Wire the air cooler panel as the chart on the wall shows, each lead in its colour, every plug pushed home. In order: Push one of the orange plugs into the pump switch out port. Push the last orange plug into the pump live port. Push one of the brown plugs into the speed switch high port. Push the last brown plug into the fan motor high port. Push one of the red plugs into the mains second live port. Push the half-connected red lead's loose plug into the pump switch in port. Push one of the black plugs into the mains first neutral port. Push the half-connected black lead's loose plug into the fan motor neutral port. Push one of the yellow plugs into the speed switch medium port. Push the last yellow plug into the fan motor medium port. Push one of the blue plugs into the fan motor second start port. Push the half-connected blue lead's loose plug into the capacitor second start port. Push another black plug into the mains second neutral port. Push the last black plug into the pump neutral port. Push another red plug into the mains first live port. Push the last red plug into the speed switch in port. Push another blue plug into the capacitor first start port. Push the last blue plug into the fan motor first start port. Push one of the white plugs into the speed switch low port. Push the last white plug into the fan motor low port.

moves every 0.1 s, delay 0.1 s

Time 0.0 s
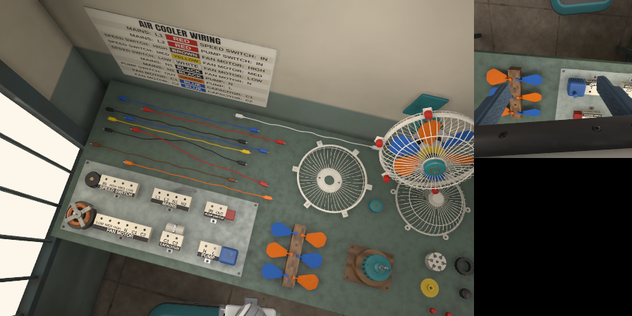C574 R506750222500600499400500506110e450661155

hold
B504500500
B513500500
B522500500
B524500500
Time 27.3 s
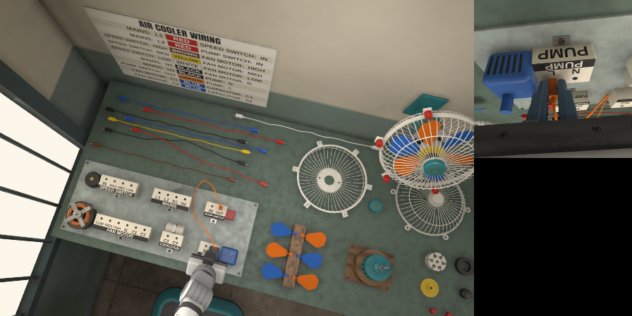C574 R481804261513584553403501524011e449696163

R500499499
hold
hold
R500499499500500500510
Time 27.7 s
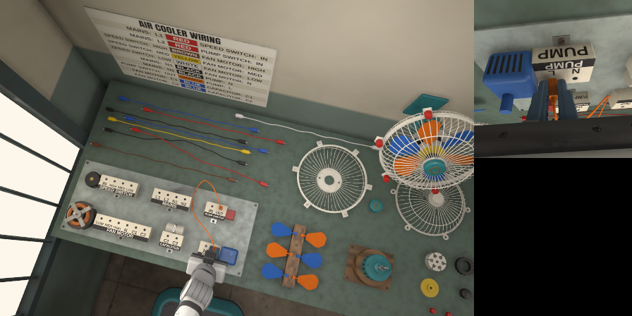C574 R481804261513585551403501524011e448696163

R500499499500500500507
hold
hold
R499492496500500500503
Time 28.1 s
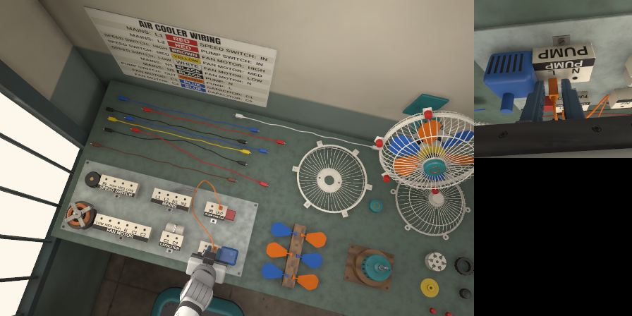C574 R481804260513585552403501524019e448696163

R497478489
R495466484500497498500
R496461486499493494500
R499462494497488491500
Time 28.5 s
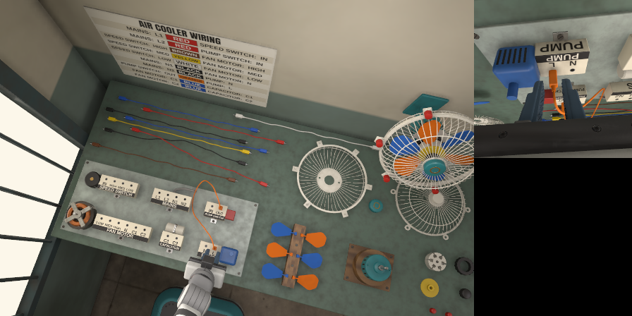C574 R480797257513585552403501522022e445697154

R501465503496486489500
R502471510494485489500
R500479512493485489500
R499488516491485490500
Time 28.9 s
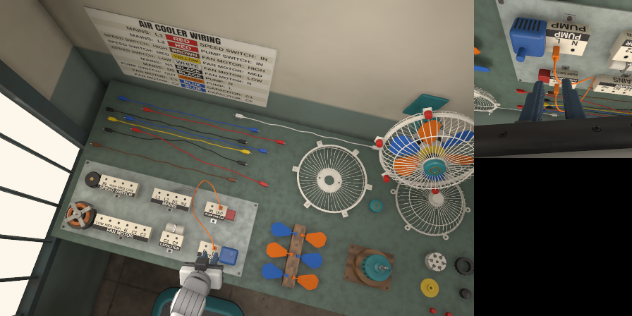C574 R480782257516585550401516504022e443698146

R499495521489485491500
R501500527488486491500
R501501529488486491500
R501500529488486491500
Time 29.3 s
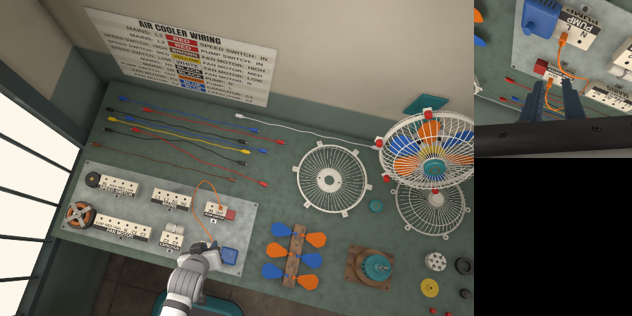C574 R480779265518589541406528480022e447696156

R501500529489486491500
R501501530489487490500
R501501530489487490500
R501500531488487489500
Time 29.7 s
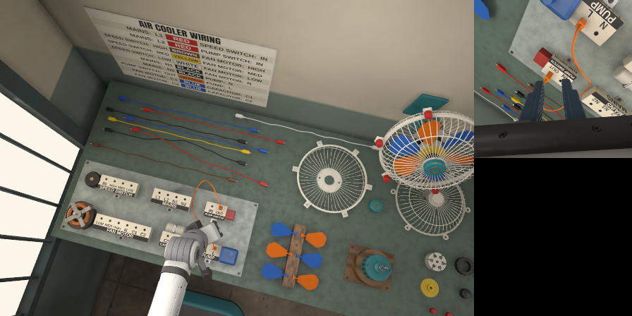C574 R480779275522592531415534460022e450696172

R502500531488487489500
R502500531489488489500
R501501532489489489500
R501500533489489488500
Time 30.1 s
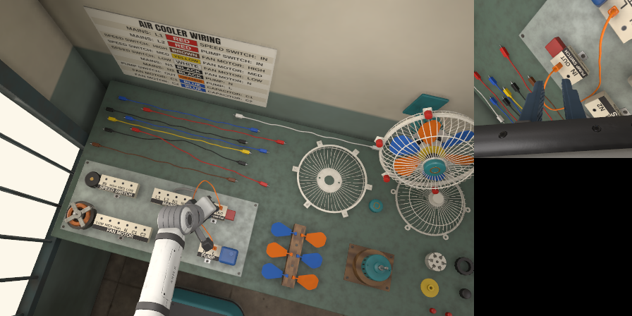C574 R480779289533592520432538438022e452699189

R501500534488489487500
R502502534488489487500
R502504534488490486500
R501508532488492486500
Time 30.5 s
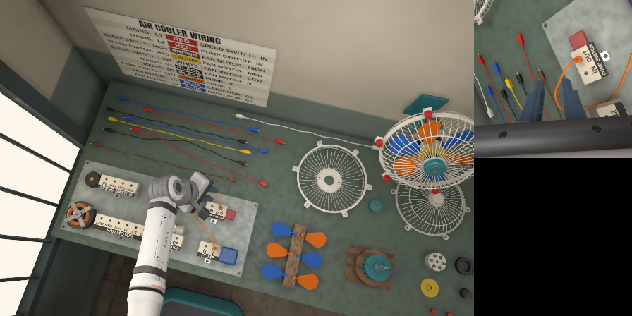C574 R481779303547588511449537422022e450706207

R501513529487493487500
R501519525486493488500
R502523521485494488500
R501526517484495487500
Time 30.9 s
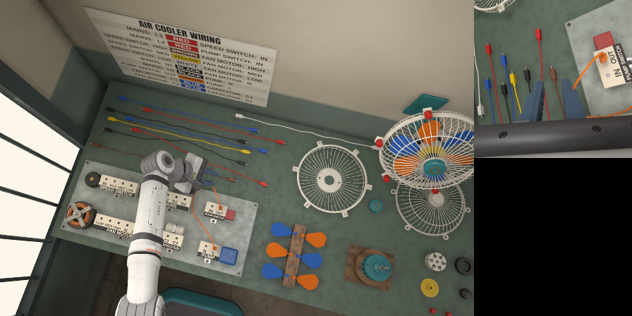C574 R481784315562579501465529411022e447716224

R502528513484496487500
R503528510484496488500
R505528507484497488500
R506528504486498490500
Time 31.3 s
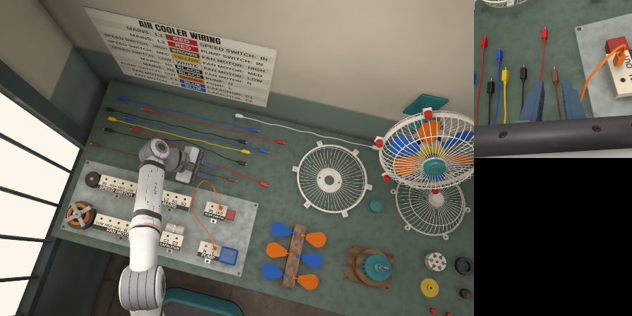C574 R482795321575566489474514404022e444730239

R506527501489499492500
R505519499493499495500
hold
R501502500
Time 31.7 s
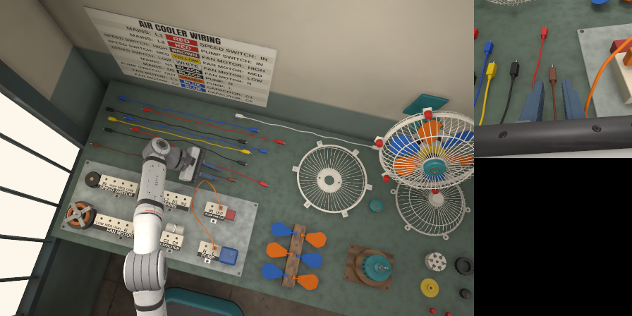C574 R484805322582554481477501403022e443740247

hold
hold
R510502498
R520505495
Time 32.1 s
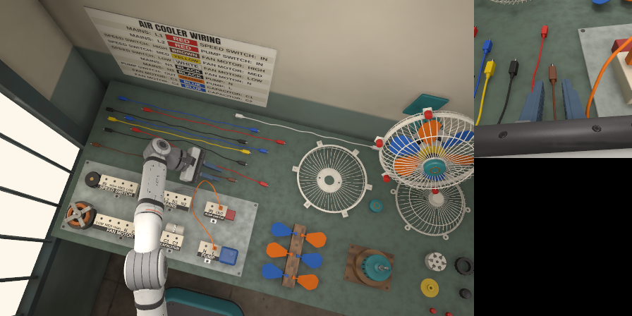C574 R484806322582553481477500403022e443741247

R524508494
R519509496
R513509497
R509510498
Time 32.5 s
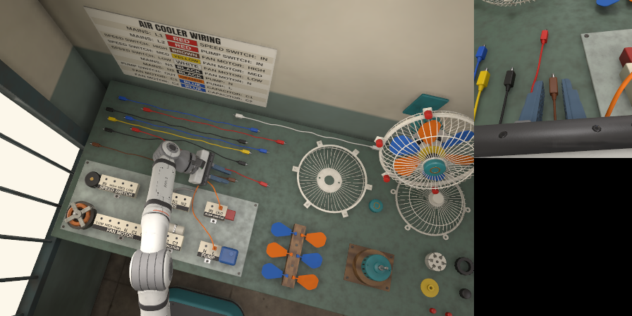C574 R491809321582553481477500403022e447740247

R504509499
R501507499
R500504499
hold
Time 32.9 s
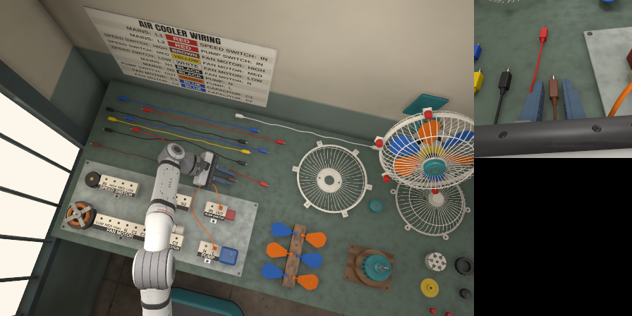C574 R494812320582553481477500403022e448741248

R500503500
R500503500500500500478
hold
hold
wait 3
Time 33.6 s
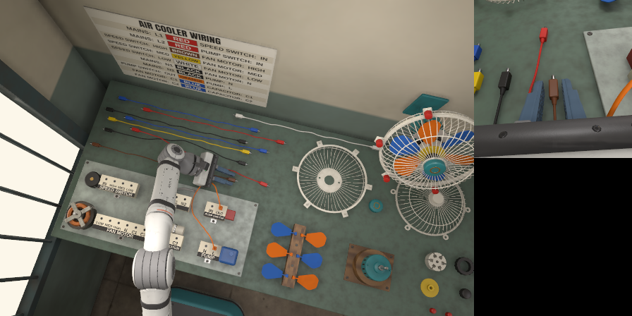C574 R494812320583553481477501403021e448741248

hold
hold
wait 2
R501488501501500501500
R500473501504501501500
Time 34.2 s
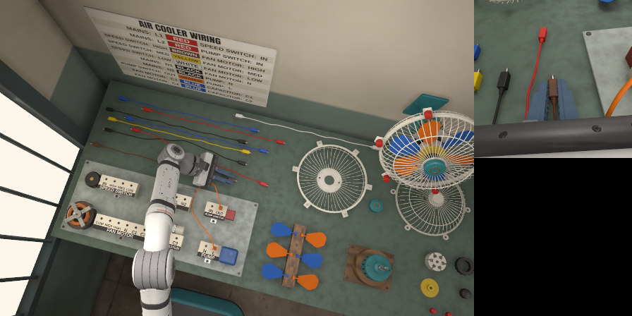C574 R494812320583553481477500403011e448741248

R499464500510503501500
R497466499516504501500
R494469499519505502500
R490469498520505503500
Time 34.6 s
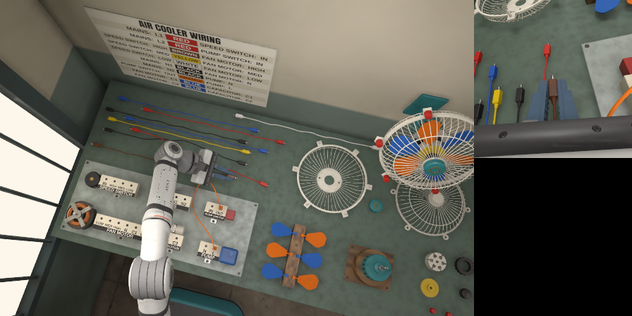C574 R494800320581557486473515405011e448734243

R486469498520505503500
R484471499519505503500
R481472499519505504500
R478474498519504505500
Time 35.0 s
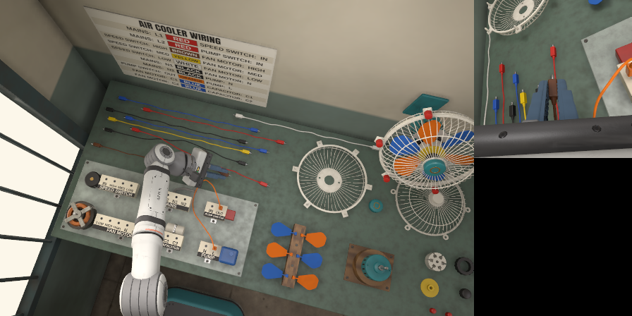C574 R488787319578563498466539415011e447724233

R472479497519504506500
R465484496519504506500
R459492496518504508500
R456496496518504509500
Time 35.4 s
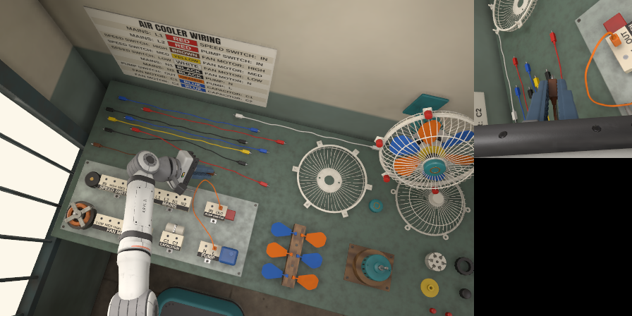C574 R476780318572568511457557430011e443716224

R455499496517504510500
R455500496517504510500
R455500496516505511500
R455500495515505512500
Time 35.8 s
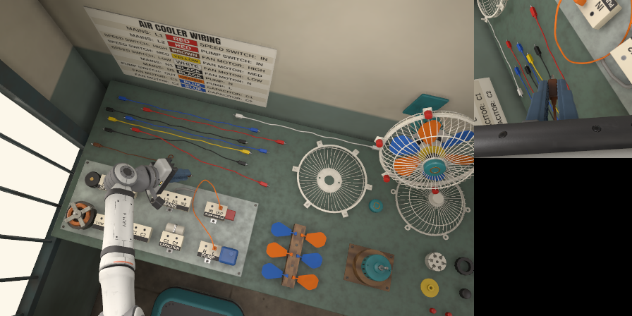C574 R458779316563573525445565448011e439711215

R456500496515505513500
R457499496515506513500
R457499496514506514500
R456500496513506514500
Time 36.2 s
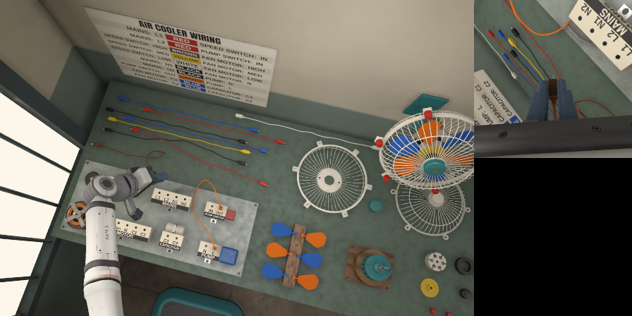C574 R440779314552577536430563467011e436708209

R457500495512507515500
R457499496512507515500
R457500496511507516500
R457500496510507516500
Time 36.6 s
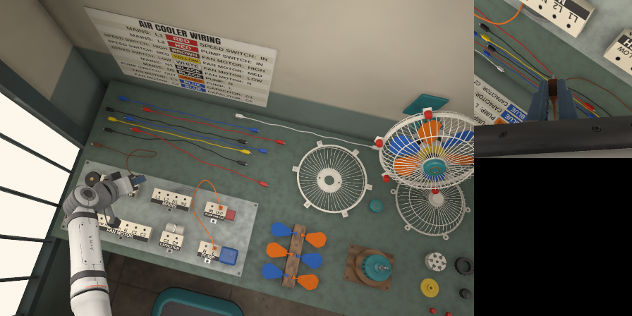C574 R422779312540580545416551484011e433706204

R458500496509507517500
R458500496509507517500
R458500496508507517500
R460501496507508517500
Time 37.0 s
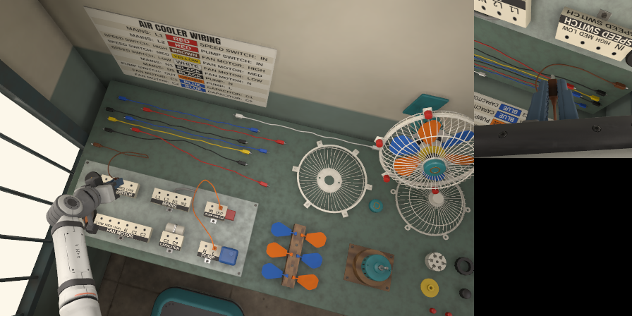C574 R405779310526581552405531499011e431705201

R467509497505510517500
R476519498502511516500
R487529500500512514500
R495535501499512511500
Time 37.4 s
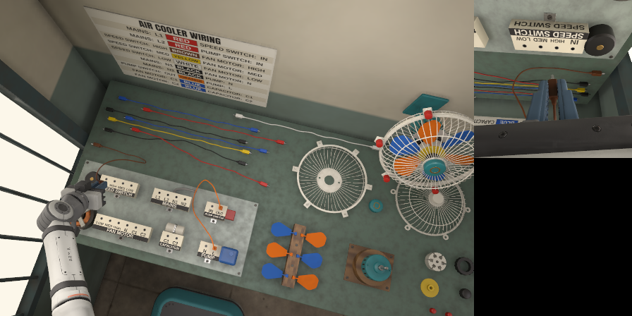C574 R393784309515583554401508514011e428705201

R500534501499508507500
R501529501
R501516500
hold
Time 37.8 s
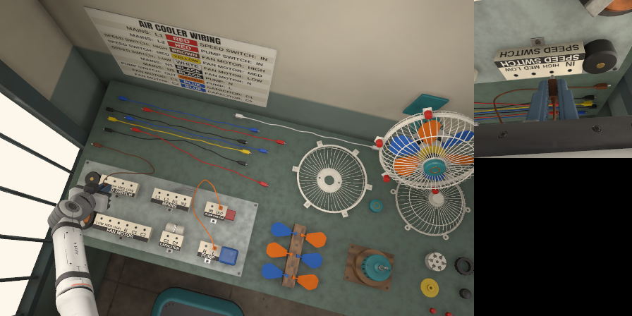C574 R392797309513585551403500523011e426708205

hold
hold
hold
R501506501
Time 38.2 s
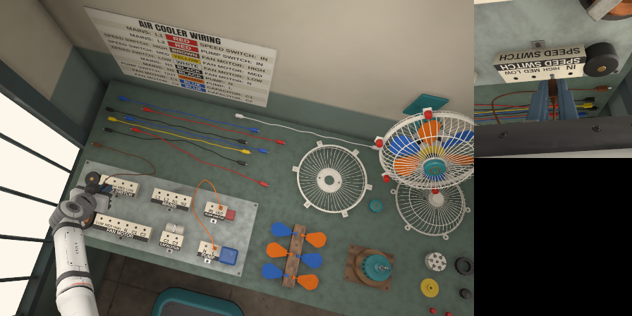C574 R392798309513585551403500523011e426708206

R502511503
R503511506
R503506509
R503503511
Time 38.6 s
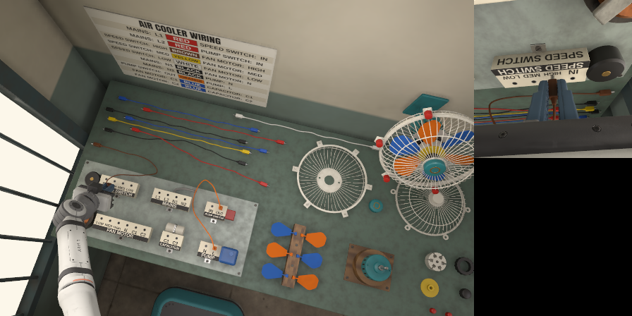C574 R393801311513585551403500523011e425709208

R503502511
R503501509
R502502505
R501506502
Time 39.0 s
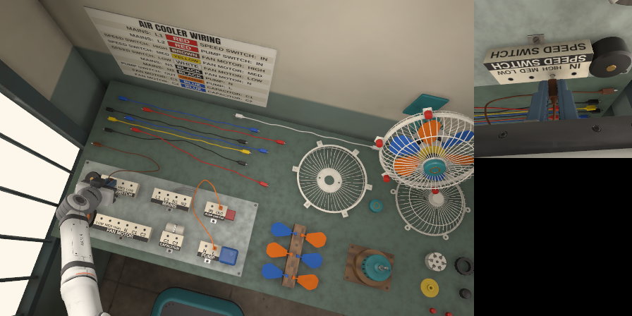C574 R394802315513585551403500523011e425711211

R500509501
R500512500
R500515500
R500515500
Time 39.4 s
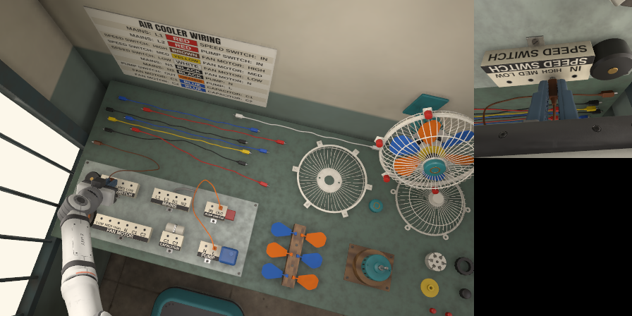C574 R394803315512584553403500523011e425711212

hold
hold
R500506500
R500502500
R500500500
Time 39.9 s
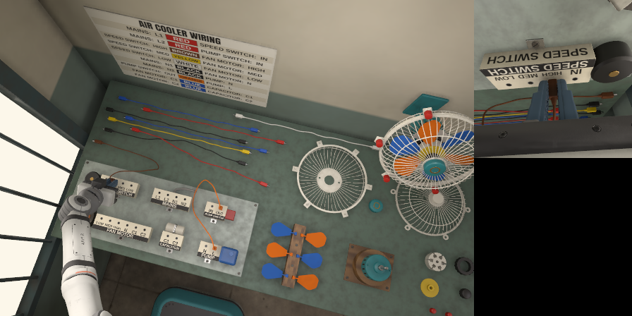C574 R394804315513584552403500523011e424712212

R500499500
hold
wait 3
R500498499
hold
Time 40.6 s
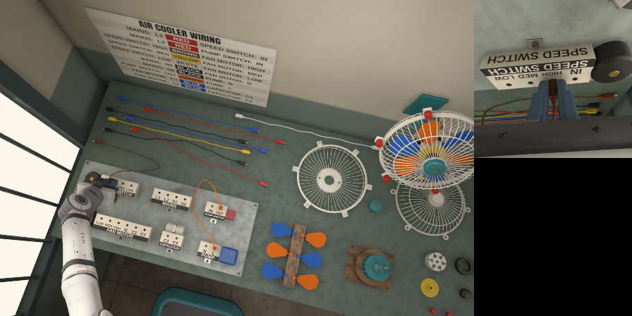C574 R394804315512585551403500523011e424712212

hold
R500498499500500499510
R500498499500500499507
hold
hold
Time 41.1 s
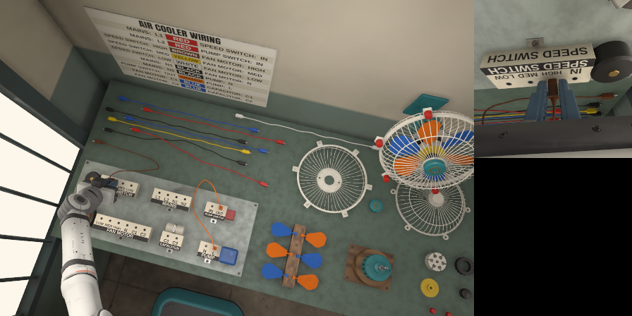C574 R394804315513585552403501523018e424712212

R499493496500500500504
R497480489
R496469485500503503500
R496469487499507507500
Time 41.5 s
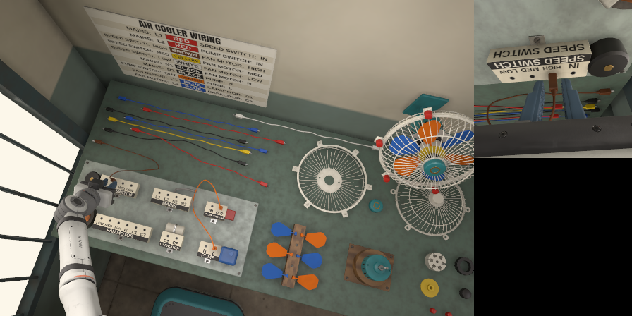C574 R393799312513585552403501523022e425710209

R498473492498510511500
R499476496498512514500
R500476498498513515500
R500477500498513515500
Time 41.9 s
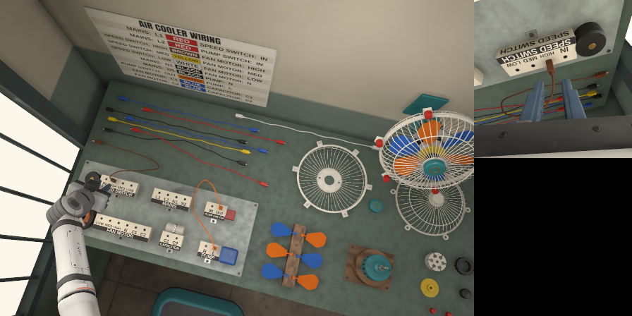C574 R393789309508587549407488535022e428706203

R500479502497513515500
R499482507497512516500
R499488513496512515500
R497494519496512515500
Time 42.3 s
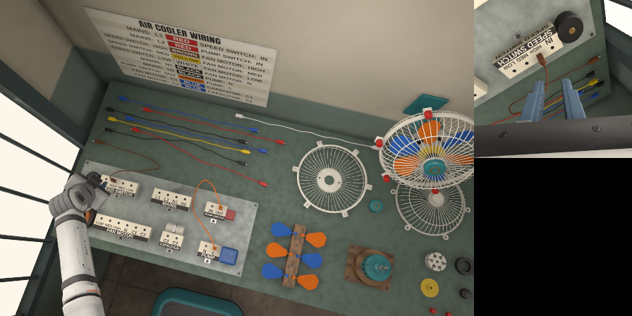C574 R392780310497589545420471552022e432705202

R496498522495512515500
R496500523495512515500
R497500523495512515500
R496500523495511516500
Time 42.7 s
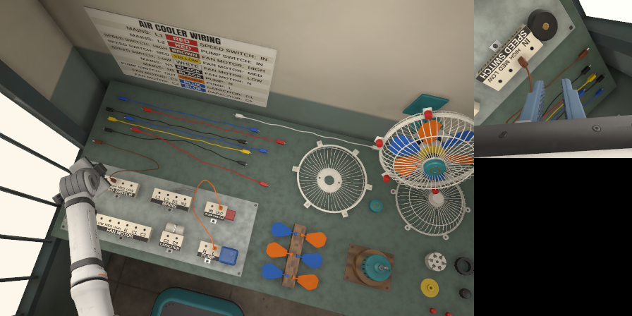C574 R391779320484591539440460569022e432709210

R496500523494510516500
R497500523494510516500
R496501524495510516500
R497501524495510517500
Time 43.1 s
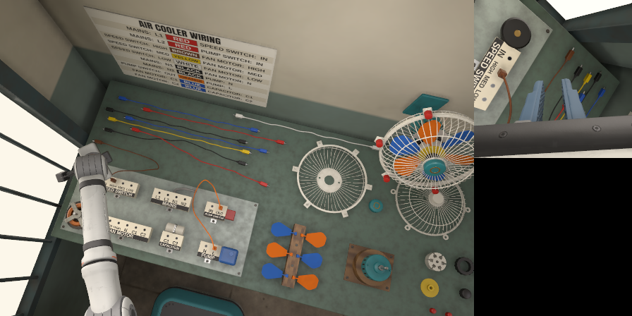C574 R389779329470589535461455580022e432714219

R496503523494509517500
R497506523493509517500
R496510521492508516500
R497513519492508516500
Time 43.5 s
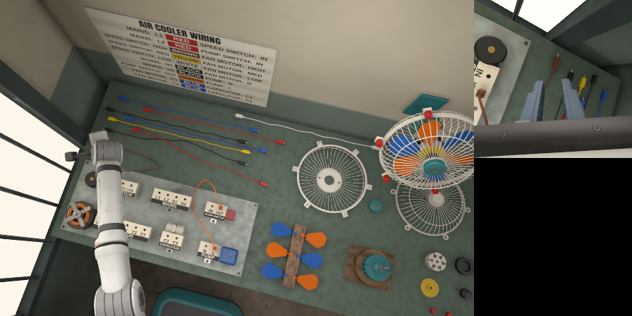C574 R387781338454583531482457588022e434721229

R497516516491507516500
R498518514491507516500
R498520513490507516500
R498520512490507516500
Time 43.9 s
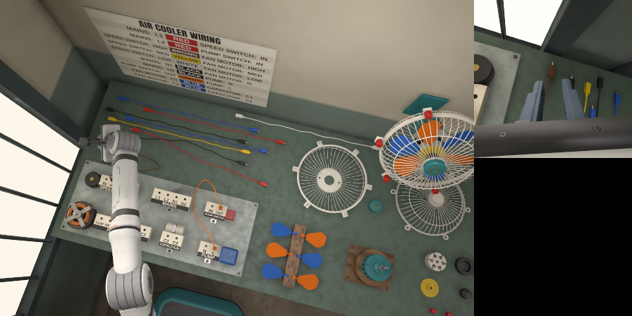C574 R386787345439575526500467594022e436730238

R498521510490507516500
R497521508490506516500
R496521507489506515500
R496521506489506515500
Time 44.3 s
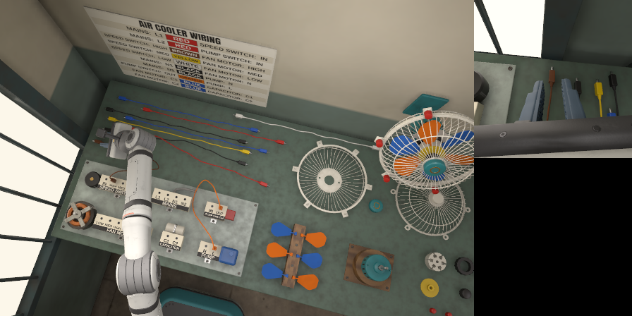C574 R385795349428565523513481597022e439738245

R494522504490505513500
R494522503493503510500
R495517502496502506500
R498509501
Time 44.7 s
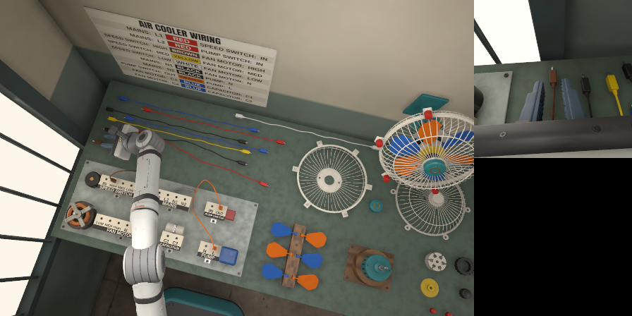C574 R382805351418554519522499597022e440746250

hold
R500499500500500500500
hold
hold
R491503501
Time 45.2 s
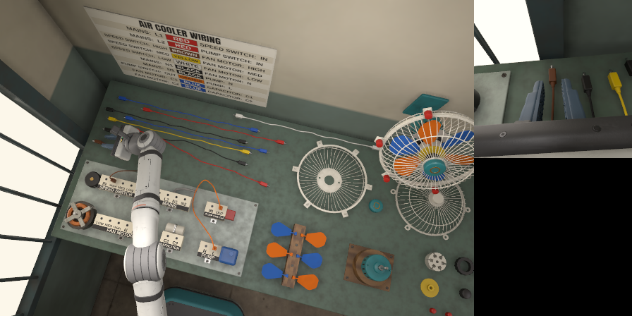C574 R382806351418553519523500597022e440748251

R482506503
R478509504
R482509504
R488509503
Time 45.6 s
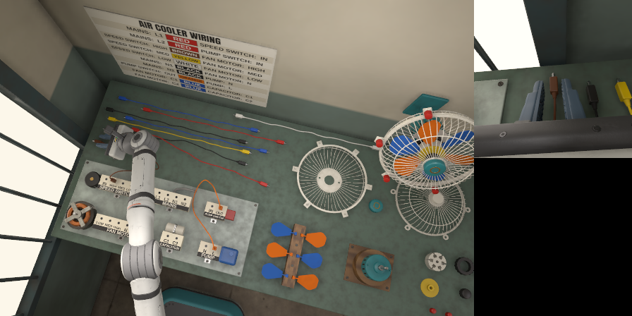C574 R376809352418553519523500597022e437751252

R492509502
R496509501
R498507500
hold
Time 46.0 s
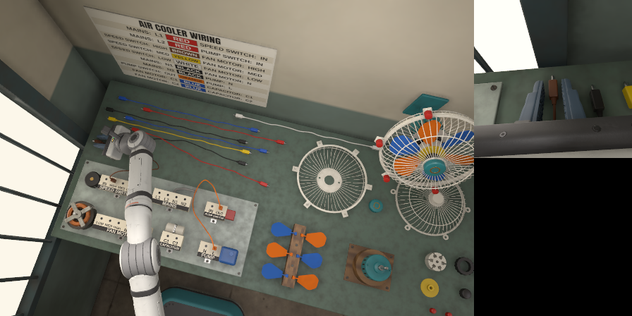C574 R373812353418553519523500597022e435754254

R500502500
R500501500
R500501500500500500478
hold
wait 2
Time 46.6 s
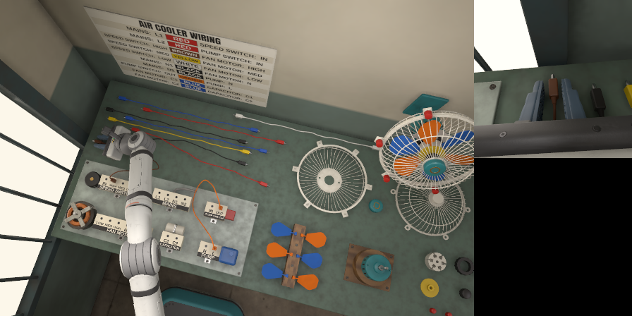C574 R373813353417553519523500597022e435754254

hold
hold
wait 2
R500486500501500498500
R500472500503499496500
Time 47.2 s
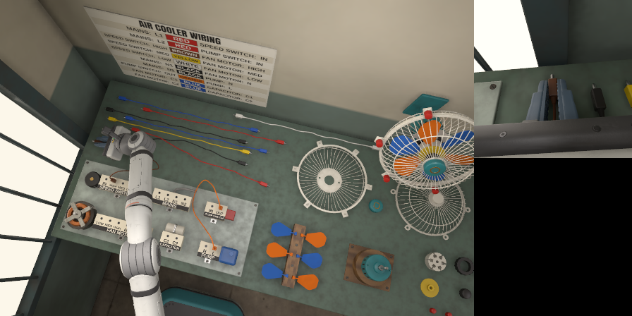C574 R373813353417553519523500597011e435754254

R500461498508497492500
R501464496511496488500
R502465492512495486500
R504465487511494484500
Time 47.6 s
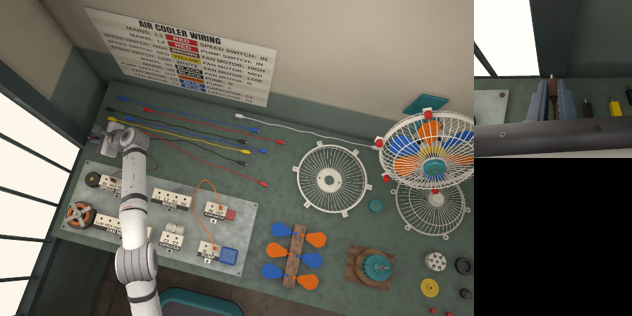C574 R373801352422559522519489598011e434747250

R505466484511494484500
R506467481511495484500
R507470477510494484500
R508474473509494483500
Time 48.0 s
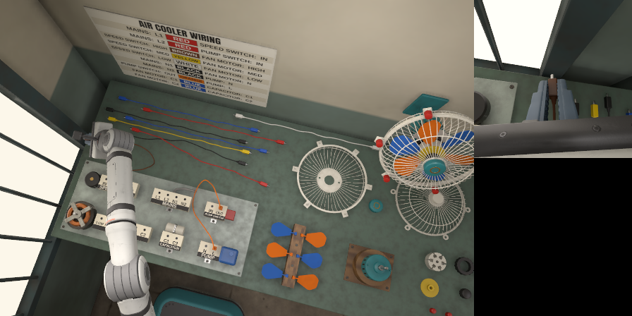C574 R375787346434571527507470595011e433733240

R509483468507494482500
R511489464506493482500
R512495462505492482500
R512499462504492482500
